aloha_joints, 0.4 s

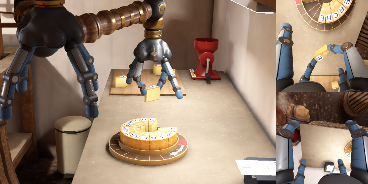R joints 38 106 -84 83 106 -98 -43, 757 -201 311, 0 0 -100, 0 100 0, 195, tips 0 -110 179, 109 0 179, 0 109 179, -109 0 179. L joints -38 86 84 123 -90 -97 0, 539 405 141, -1 1 -100, -9 -100 -1, 55, tips 0 37 179, 128 0 172, 0 -37 179, -115 0 177. Torso joints 272. Base. Camera 1370 -680 573, -60 73 -31, 77 64 1
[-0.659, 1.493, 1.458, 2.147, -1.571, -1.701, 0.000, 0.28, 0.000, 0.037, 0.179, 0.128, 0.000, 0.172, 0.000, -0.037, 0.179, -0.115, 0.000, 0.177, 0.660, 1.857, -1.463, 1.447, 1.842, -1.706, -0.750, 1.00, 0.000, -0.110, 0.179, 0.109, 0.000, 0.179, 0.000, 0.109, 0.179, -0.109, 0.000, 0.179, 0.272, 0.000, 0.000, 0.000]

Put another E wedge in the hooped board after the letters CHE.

[-0.767, 1.497, 1.457, 1.968, -1.542, -1.699, 0.499, 0.21, 0.000, 0.029, 0.176, 0.128, 0.000, 0.172, 0.000, -0.025, 0.174, -0.116, 0.000, 0.177, 0.660, 1.858, -1.463, 1.447, 1.843, -1.706, -0.749, 1.00, 0.000, -0.110, 0.179, 0.109, 0.000, 0.179, 0.000, 0.109, 0.179, -0.109, 0.000, 0.179, 0.271, 0.000, 0.000, 0.000]
